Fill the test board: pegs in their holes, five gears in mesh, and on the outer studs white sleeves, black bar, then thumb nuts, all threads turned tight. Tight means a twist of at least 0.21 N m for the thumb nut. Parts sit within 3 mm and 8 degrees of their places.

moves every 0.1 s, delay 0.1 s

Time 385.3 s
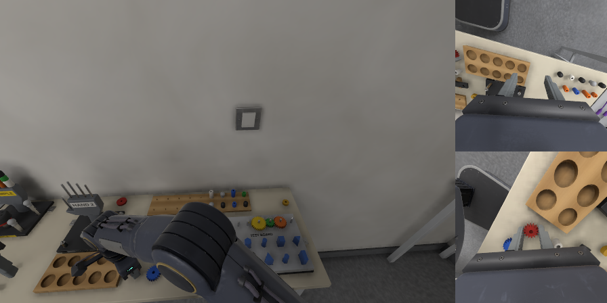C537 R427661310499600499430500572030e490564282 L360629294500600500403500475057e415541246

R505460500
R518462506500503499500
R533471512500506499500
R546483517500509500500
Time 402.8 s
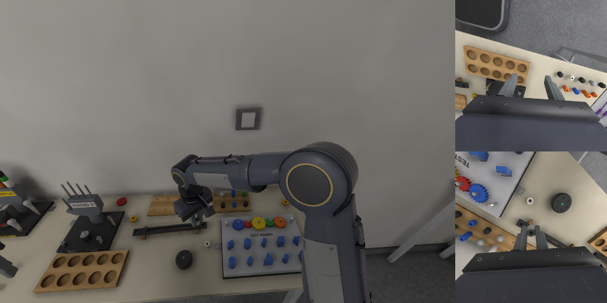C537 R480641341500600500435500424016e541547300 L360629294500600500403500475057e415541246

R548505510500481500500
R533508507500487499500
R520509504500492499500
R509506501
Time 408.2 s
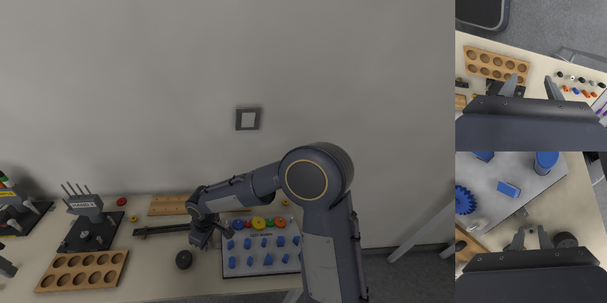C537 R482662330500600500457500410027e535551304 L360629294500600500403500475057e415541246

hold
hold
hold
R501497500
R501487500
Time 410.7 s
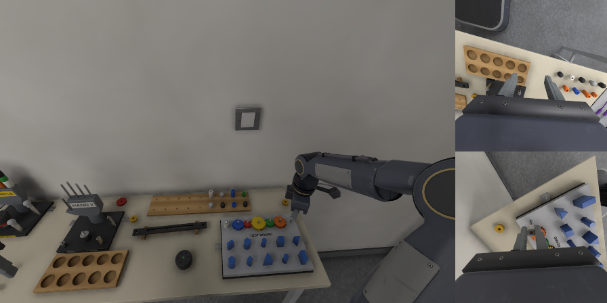C537 R559645350500600500469500405016e575544285 L360629294500600500403500475057e414541246

hold
hold
hold
R499500499
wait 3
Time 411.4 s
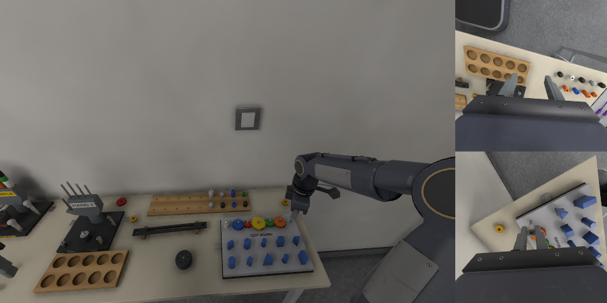C537 R558645350500600500469500405016e575544285 L360629294500600500403500475057e414541246

R500501499
R500503499
R501505499
R501505498501500500500
R500505498503500500500
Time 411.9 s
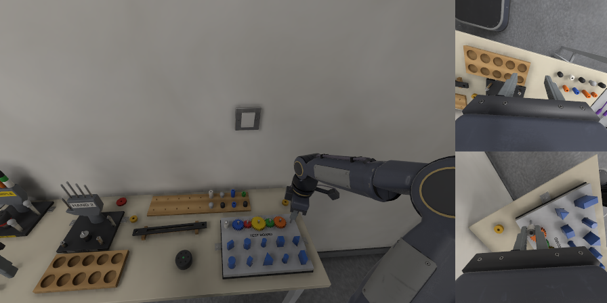C537 R558646349500600500469500405016e575544286 L360629294500600500403500475057e414541246

R500504498504500499500
R500505498503500499500
R500506497
R499506498500500500500
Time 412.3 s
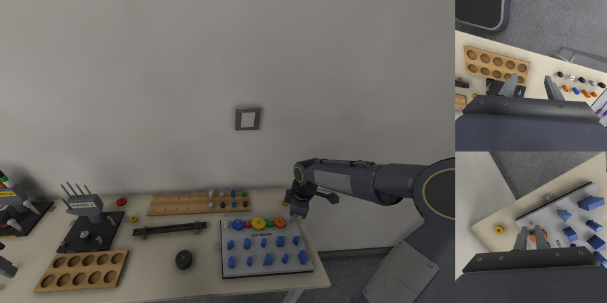C537 R558649349502600506469506405016e574544285 L360629294500600500403500475057e414541246

R499506498
R499506498
R500506497498500501500
R500506498497500501500
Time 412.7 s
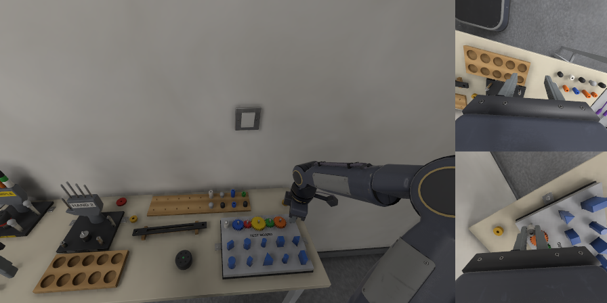C537 R558651349502600506469506405016e574544286 L360629294500600500403500475057e414541246

R500507498
R499506498498500501500
R500506498498500501500
R500506499498500501500
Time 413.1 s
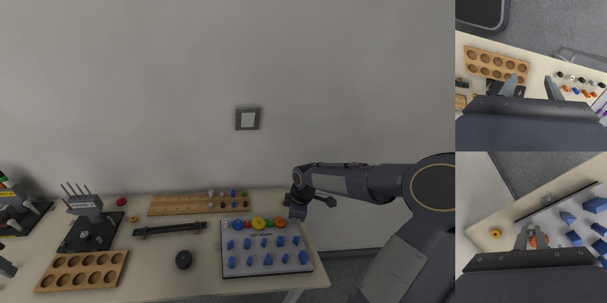C537 R558653349501600503469503405016e574545289 L360629294500600500403500475057e414541246

R500506499498500501500
R500504499498500500511
hold
R500500499500500500500
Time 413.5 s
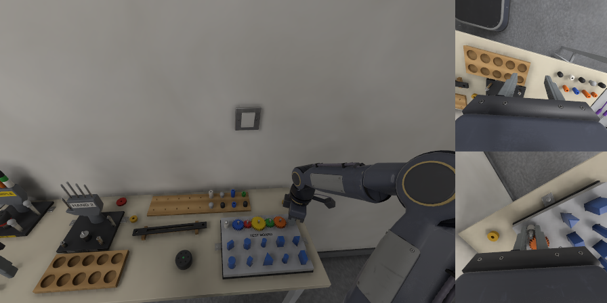C537 R558656349500600500469500405016e574547292 L360629294500600500403500475057e414541246

hold
hold
hold
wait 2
R500488499
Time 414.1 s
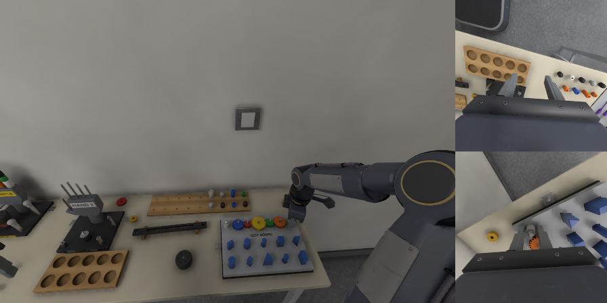C537 R558656349500600500469500405027e574547292 L360629294500600500403500475057e414541246

R497476499
R485469499500498500500
R470471498500496500500
R455480498500494500500
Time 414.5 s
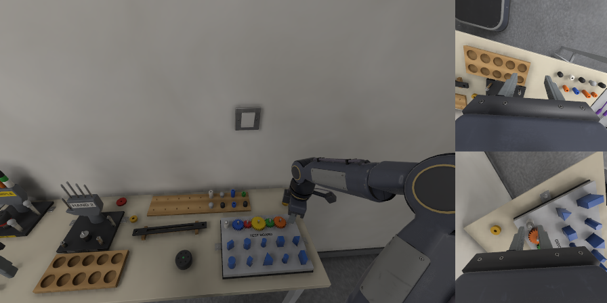C537 R554646349500600500471500404027e573544287 L360629294500600500403500475057e414541246

R445490498500493500500
R440497497500493500500
R437499496500493501505
R437499497500492501500
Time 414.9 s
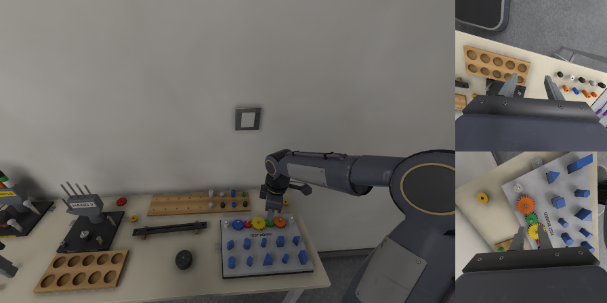C537 R534642348501600500479500402027e568544290 L360629294500600500403500475057e414541246

R437500497500492501500
R439500497500493500500
R438500497500492500509
R439500497501492501500
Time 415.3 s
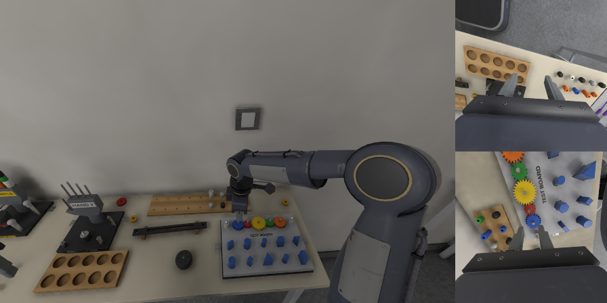C537 R503642347501600500491500400036e552548301 L360629294500600500403500475057e415541246

R438499497501492501500
R437499497500493501500
R438500497500493500500
R443504497500493500500
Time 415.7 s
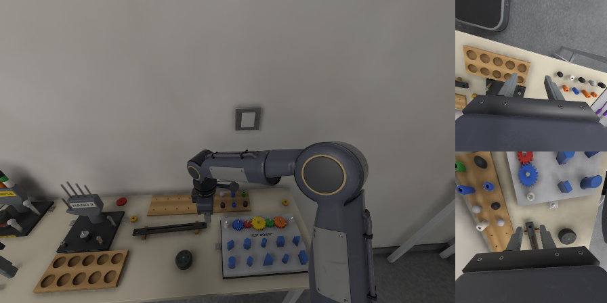C537 R480642346500600500501500400036e539552307 L360629294500600500403500475057e415541246

R450509497500493501500
R463518498500495501500
R475525499501497501500
R488525499
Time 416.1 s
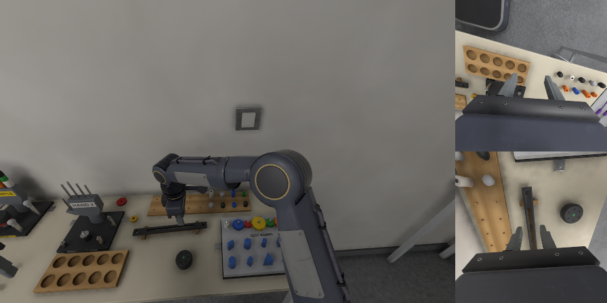C537 R458647345500600500511500401036e523560311 L360629294500600500403500475057e415541246

R497520499
R501511500
R502504500500500500500
hold
